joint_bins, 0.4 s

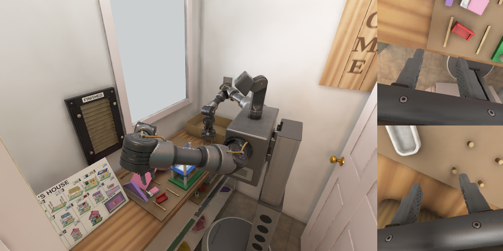R joints 99 43 -125 122 -62 -9 41, 420 -301 79, 0 0 -100, 83 56 0, 54. L joints 127 51 -128 120 -72 16 -32, 448 369 242, 0 -1 -100, -11 -99 1, 46. Torso joints 761. Base. Camera -79 851 924, 45 -76 -48, -86 -50 -1

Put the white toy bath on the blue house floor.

126 127 128 136 127 122 137 124 128 128 128 128 128 128 128 107 128 128 128 128
